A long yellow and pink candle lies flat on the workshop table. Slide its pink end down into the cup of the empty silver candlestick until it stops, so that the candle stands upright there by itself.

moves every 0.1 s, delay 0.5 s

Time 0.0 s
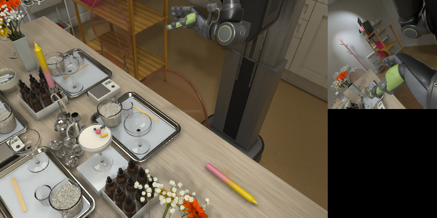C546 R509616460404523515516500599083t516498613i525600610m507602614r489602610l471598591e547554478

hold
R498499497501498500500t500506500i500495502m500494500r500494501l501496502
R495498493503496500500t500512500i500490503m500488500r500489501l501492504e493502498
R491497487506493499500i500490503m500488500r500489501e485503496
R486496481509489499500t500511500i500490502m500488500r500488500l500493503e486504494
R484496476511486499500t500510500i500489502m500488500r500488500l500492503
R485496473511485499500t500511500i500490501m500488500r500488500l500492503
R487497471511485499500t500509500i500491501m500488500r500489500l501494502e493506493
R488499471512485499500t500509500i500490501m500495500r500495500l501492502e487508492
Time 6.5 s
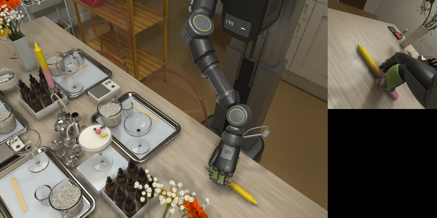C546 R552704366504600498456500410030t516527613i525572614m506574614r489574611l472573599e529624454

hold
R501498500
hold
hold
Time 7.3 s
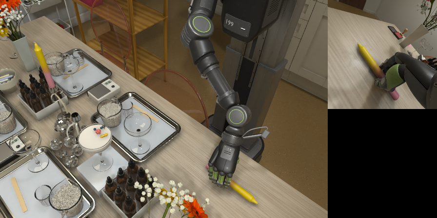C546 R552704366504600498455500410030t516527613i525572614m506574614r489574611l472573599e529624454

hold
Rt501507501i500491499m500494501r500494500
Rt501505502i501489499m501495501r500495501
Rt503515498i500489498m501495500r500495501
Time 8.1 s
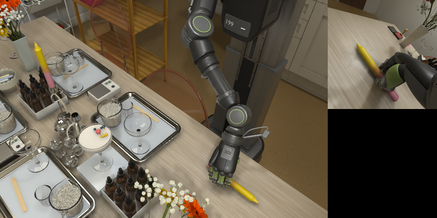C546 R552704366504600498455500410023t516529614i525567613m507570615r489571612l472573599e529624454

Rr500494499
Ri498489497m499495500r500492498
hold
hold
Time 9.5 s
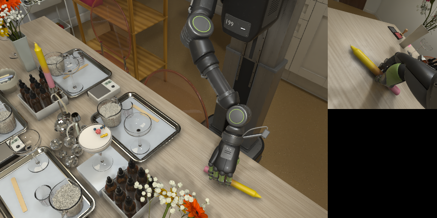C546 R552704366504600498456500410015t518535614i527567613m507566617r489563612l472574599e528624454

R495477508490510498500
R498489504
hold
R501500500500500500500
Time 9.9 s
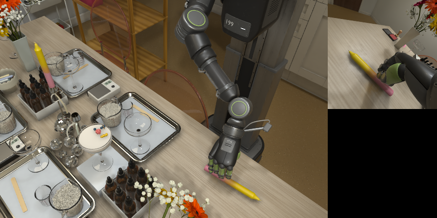C546 R551693368505599489448493415000t520548609i526560611m506562616r489558611l472574599e520616456

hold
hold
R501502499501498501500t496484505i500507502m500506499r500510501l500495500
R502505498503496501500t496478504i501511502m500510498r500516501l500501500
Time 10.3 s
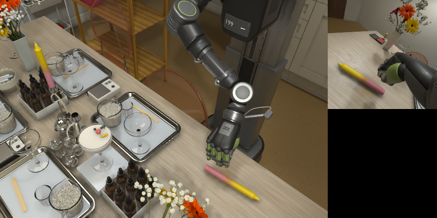C546 R549685370505597477439485422000t520549609i526560611m506562616r489557611l472574599e517613457

R505510496505492502500t496479504i499513502m500511499
R505515494507489503500r500509500
R506517494508487503500m500504500r500504500
R506518493509487504500
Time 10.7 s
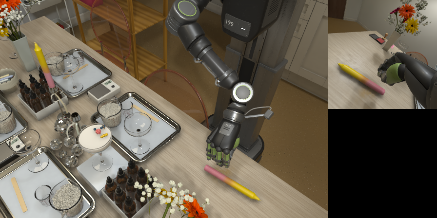C546 R549685370505597478439485422000t520548609i526561612m506563616r489558611l472573599e517613457

R506518494508488504500i500501500
R506518494507488503500
R504517496505492502500
R502516498e510516501
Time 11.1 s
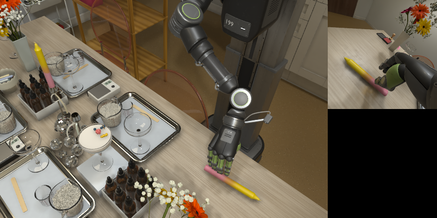C546 R551692368504599488452492413029t516528613i525573614m506573615r489573612l472575599e521615455

R501513500500499500500e504515503
R500510501e503511501
R500505501e502506500
Re500503501
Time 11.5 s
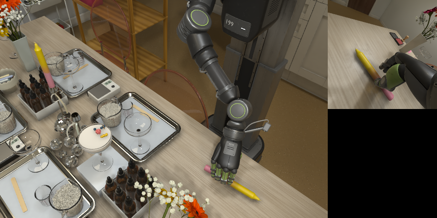C546 R553700365501600500467500405030t516527613i525572614m506574614r489574612l472575599e528620454

hold
hold
hold
Rt501504500i500497500m500497500r500497500
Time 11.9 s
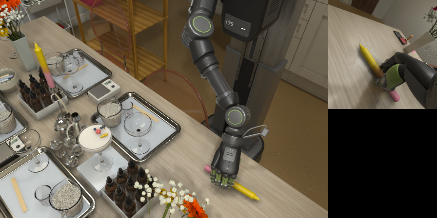C546 R554704365501600500468500405030t516527613i525572614m506574614r489574612l472575599e529625454

Rt501505502i501489499m501495501r500495501
Rt503513499m501495500
Rt504521494i500489498m500495500r500495501
Rt505526491i499489497m500495500r500494500
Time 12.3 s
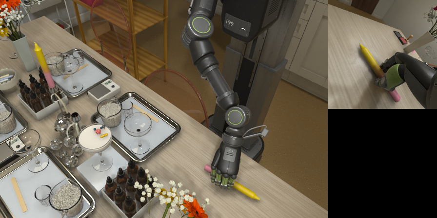C546 R554704366501600500468500405030t516527613i525572614m506574614r489574612l472575599e529625455

Rt505525490m500495500r500493499
Rt505525489m500495500r500491498
Rm500495500
Rm499495500r500494499
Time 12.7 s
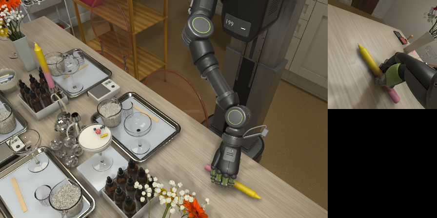C546 R554704366501600500468500405019t517533614i526567613m507569615r489569613l472575599e529625455

Ri498488498m499495500
hold
hold
R500496500
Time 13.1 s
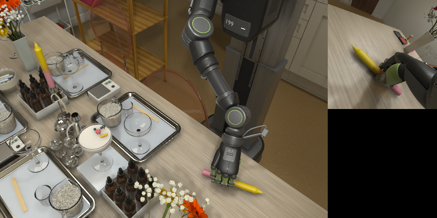C546 R554704366501600500468500405015t519536613i527568613m507567616r489565612l472575599e529625455

R499491500
R498481502498503500500
R497474504495506499500
R497473506492508498500
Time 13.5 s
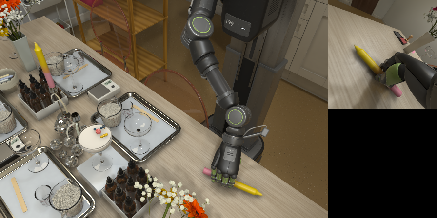C546 R554704366501600499468500405015t520537613i526569614m507567617r489565613l472575599e529625454

R495475507491510498500
R495476508491511497500
R496478508491510497500
R497483506493507498500
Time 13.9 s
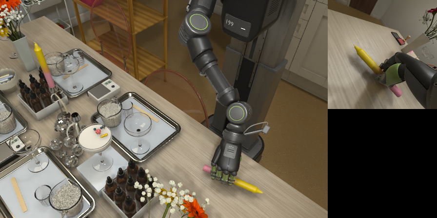C546 R553697366501600496464497407015t520537613i526569614m507567617r489565613l472575599e524621455

R498489503495505499500
R500494502
R500498501
hold
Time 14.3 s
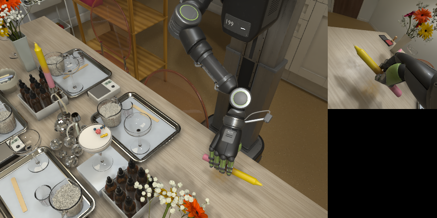C546 R551687369504598482450486415015t520537613i526569614m507567617r489565613l472575599e517615457

hold
R497495502499502500500
R492490503497505499500
R484482505494508497500
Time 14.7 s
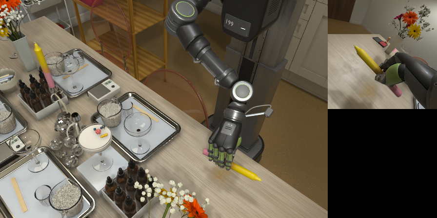C546 R550684370504597477446483418015t520537613i526569614m507567617r489565613l472575599e516614458

R477475508492511496500e480494513
R473470509491514496500
R472468509491515496500
R472468509490515496500
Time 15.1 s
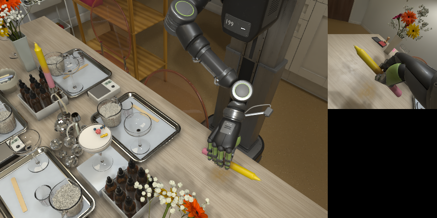C546 R549682370503597475443482420015t520537613i526569614m507567617r489565613l472575599e514613459

R472469509491514496500
R472470509491514496500
R471470509491515496500
R469471509490515496500e488497514
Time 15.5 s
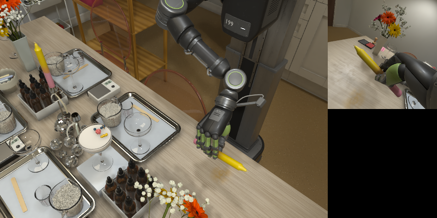C546 R538670373503593463428476435015t520537613i526569614m507567617r489565613l472575599e506610464

R467473510490515496500e486498518
R463476511491514496500
R461477511491514496500
R458479512491514496500
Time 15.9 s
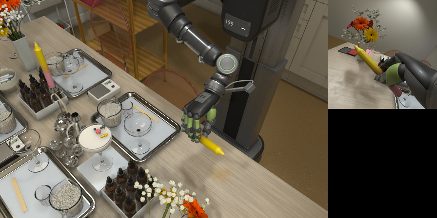C546 R525657377499586450414474456015t520537613i526569614m507567617r489565613l472575599e500605471

R456482513491514496500
R453486513491514497500
R452490513492513497500e490505521
R452495513493511497500
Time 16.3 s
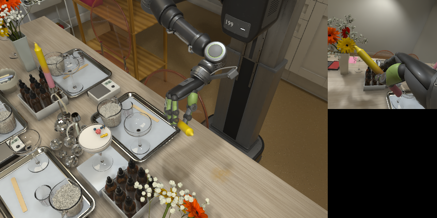C546 R509646381493579439406475479015t520537613i526569614m507567617r489565613l472575599e494604479

R452498514493510497500
R452500514493510498500
R452500513493509498500
R453503513494508498500
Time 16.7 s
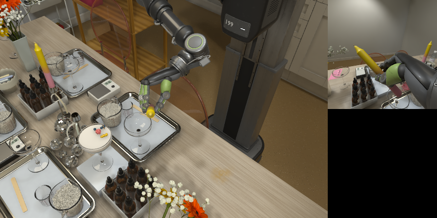C546 R486640387483570431402480504015t520537613i526569614m507567617r489565613l472575599e489604488

R454505513494507499500
R455507513494506500500
R457508513494505500500
R457509512494504501500e499512511
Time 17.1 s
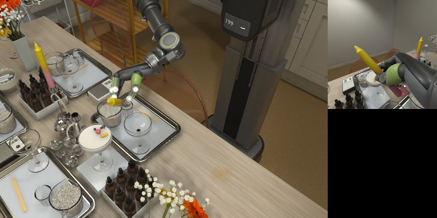C546 R467640392476564427403484517015t520537613i526569614m507567617r489565613l472575599e487605496

R459510511494503501500
R463512511494502502500
R466512510494501502500
R475509508496500501500
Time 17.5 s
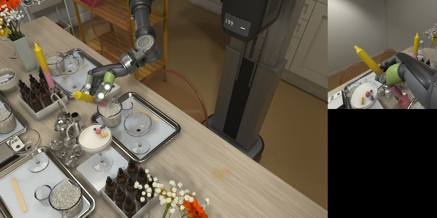C546 R447643397471558424405487527015t520537613i526569614m507567617r489565613l472575599e485607501

R485505505498500501500
R495502502499500501500
hold
hold
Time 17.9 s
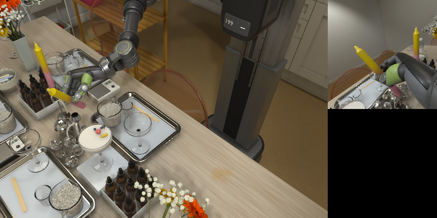C546 R429648402467551420406488531015t520537613i526569614m507567617r489565613l472575599e485612504

hold
hold
hold
R502498499
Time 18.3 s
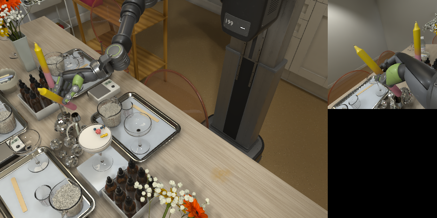C546 R425650403467549419406488531015t520537613i526569614m507567617r489565613l472575599e485613504

R502497499
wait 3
R502504500
R503508500
R502509499499500500500
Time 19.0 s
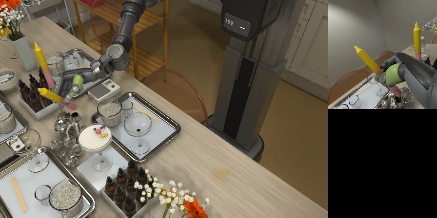C546 R425649403467549419406488531015t520537613i526569614m507567617r489565613l472575599e485613504

R501507499
R501506499
R501504499
R501503498
R501502498
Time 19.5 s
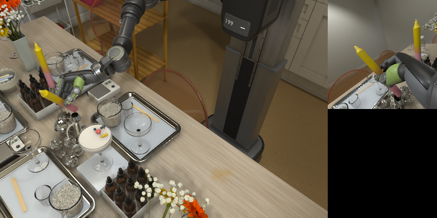C546 R425652402467548419406488531015t520537613i526569614m507567617r489565613l472575599e486614503

R501501498
R500500498
hold
R501499499498500501500
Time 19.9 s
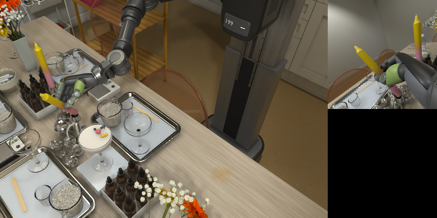C546 R425655402467548419406488531015t520537613i526569614m507567617r489565613l472575599e486615502

R503499501495500502500
R504498504492500503500
R504497506490500504500
R504498507490500505500
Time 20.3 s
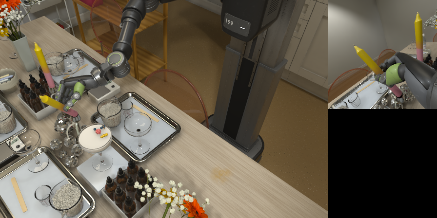C546 R425656401467548419406488531015t520537613i526569614m507567617r489565613l472575599e486615501

R504499507489500505500
R504499508489500504500
R504500508489500504500
R504500508489500504500
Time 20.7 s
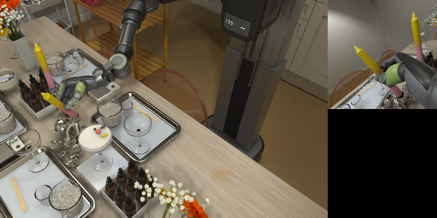C546 R425655402465538414406488532015t520537613i526569614m507567617r489565613l472575599e486618503

R505501507489500504500
R504502507490500504500
R504502506491500504500
R504503506491500504500e503511501
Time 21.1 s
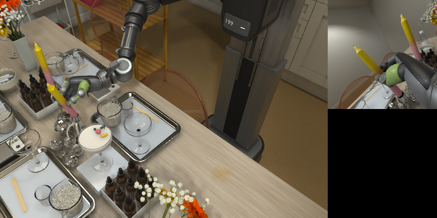C546 R427655406463522410407487535015t520537613i526569614m507567617r489565613l472575599e487621506

R504503505493500503500m500494498
R503503504496500501500m500493498
R502502502
Ri499490498m499493498
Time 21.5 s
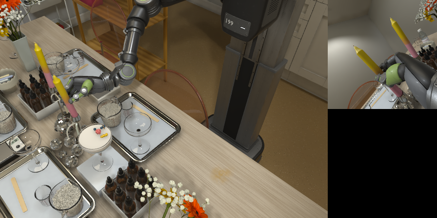C546 R428655409463506407408487536015t520537613i526569614m507567617r489565613l472575599e487624506

R502501500500500500500m499492498
hold
hold
hold
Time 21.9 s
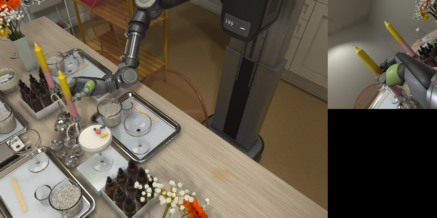C546 R429656410462498407408487538015t520537613i526569614m507567617r489565613l472575599e488627507

R501503499
R501506499
R501508500
R501508500
R501509500
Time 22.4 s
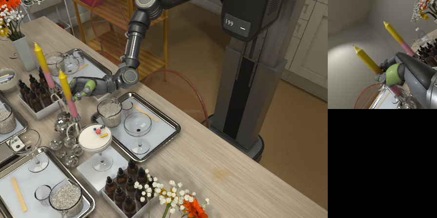C546 R429656411462497407408487538015t520536613i527568614m506567617r489565613l472575599e488627507

R501510499
R501510499
R501509499
R501507499
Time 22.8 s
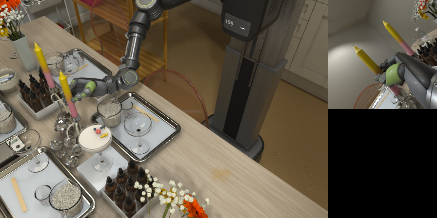C546 R429657411462497407408487538015t520537613i527568614m506567617r489565613l472575599e489628506

R501506500
R501506500
R501506500
R501507499
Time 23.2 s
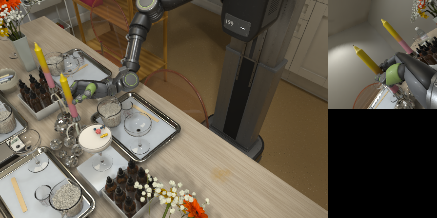C546 R429659411462497407408487538015t520537613i527568614m506567617r489565613l472575599e489629505

hold
R502508499
R502509499
R500500499500500500500
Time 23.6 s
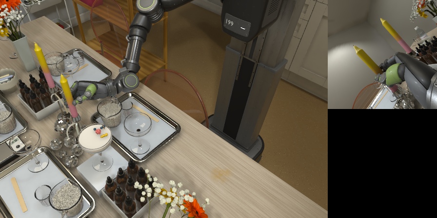C546 R429660411462497407408487538015t521537613i527569614m506566617r489564613l472575599e489629504

R501499499501500499500
R501500499
hold
hold
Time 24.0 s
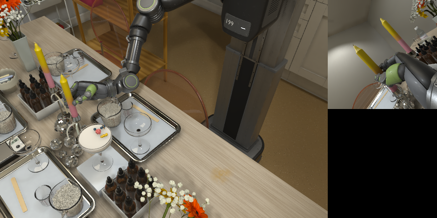C546 R429660411462496407408486538015t522537613i527569614m506566617r489564613l472575599e489630504

hold
Rt501521491i499491498m500494498r500496499
R502501500501500500500t500509497i499496499m500497499r500498500
Rt500499500i500501500m500501500r500501500
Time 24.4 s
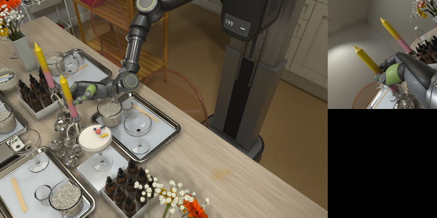C546 R429660410462497407408487538015t521537613i527569614m506566617r489564613l472575599e489629505

Rt500499500i500502500r500501500l500501500
Rt500499500i500503501m500502500r500502500l500502500
Rt500499500i500504501m500503500r500503500l500503499
Rt499496499i500506500m500505499r500505499l500505499
R501498500t497490499i499508500m500512498r500512499l500509498
Rt496490500i499508500m500510498r500508499
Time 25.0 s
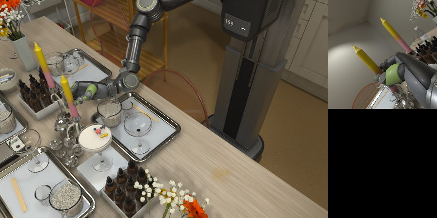C546 R429660410462498407408487538018t522534614i527569614m506567617r489565613l472576599e489629505

Rt496493500i499506500m500505498r500507499
Ri499502500l500501500
Rt498499500i499499500l500498501
Rm500499500l500497501
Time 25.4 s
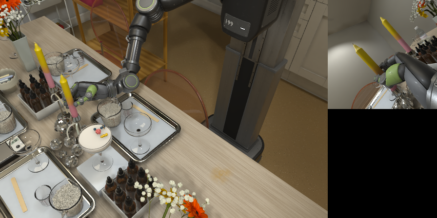C546 R429661410462498407408487538025t521531613i527573614m506572616r489570612l472579598e489629505

Rl500496501
Ri500499500l500496501
Rl500496501
hold
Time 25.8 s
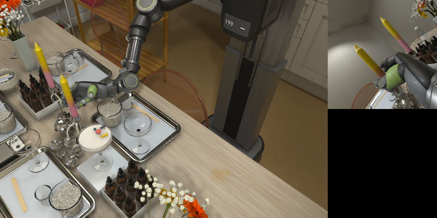C546 R429661410462498407408487538037t517524613i525577614m506577614r489577611l472583597e489629505

Rt500498500i500502500m500502500r500502500l501500500
R503498505t500493500i500507500m500507500r500507500l500506498
R505497511t500487500i500512499m500513500r500512500l500510497
R507496518t500485500i500514498m500515500r500512500
R510494525
R513488531r500506500l499506498
